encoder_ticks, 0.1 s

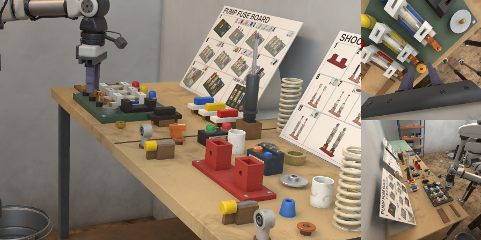R joints -51 88 82 135 86 97 166, 565 -92 826, 0 0 -100, -94 -35 0, 33. Torso joints 530. Base. Camera -728 -1085 1208, 84 46 -28, 50 -87 6
1465,3052,2983,3585,3023,3151,3931,33,530,0,0,2048

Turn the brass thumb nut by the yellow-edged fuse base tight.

1464,3053,2984,3585,3022,3149,3909,33,530,0,0,2048
